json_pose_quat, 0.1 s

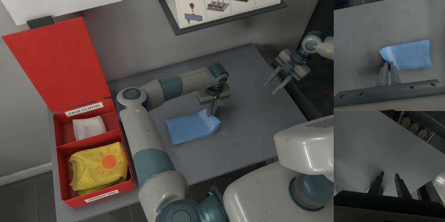R 577 -329 146, 4 38 -92, -92 -35 -18, 40. L 573 -50 81, 0 1 -100, 1 100 1, 9. Base. Camera -29 267 1126, 54 -11 -83, -28 -96 -6
{"right": {"position": [0.577, -0.329, 0.146], "rotation": [0.170, -0.816, 0.544, 0.092], "gripper": 0.040}, "left": {"position": [0.573, -0.050, 0.081], "rotation": [0.001, -0.007, -1.000, -0.007], "gripper": 0.009}, "base": [0.000, 0.000, 0.000]}

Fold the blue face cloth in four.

{"right": {"position": [0.577, -0.330, 0.146]}, "left": {"position": [0.573, -0.042, 0.088], "rotation": [-0.003, -0.012, -1.000, 0.006], "gripper": 0.005}}
